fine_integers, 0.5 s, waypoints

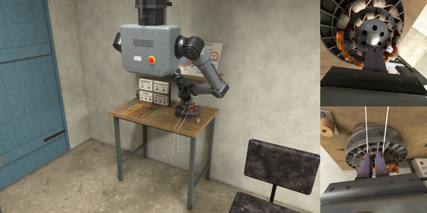R 483 -31 96, 48 16 -86, -31 95 0, 14. L 543 -8 110, 9 -32 -94, 23 -91 34, 3. Base. Camera -1244 -782 869, 80 47 -37, 50 -86 0
48287,-3051,9557,-4147,25861,1134,1373,54327,-846,10999,27801,3487,771,259,0,0,0

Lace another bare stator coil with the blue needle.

47322,-3381,10957,-4140,25955,1147,2773,55738,-486,11799,27882,3344,1656,0,-40,23,0
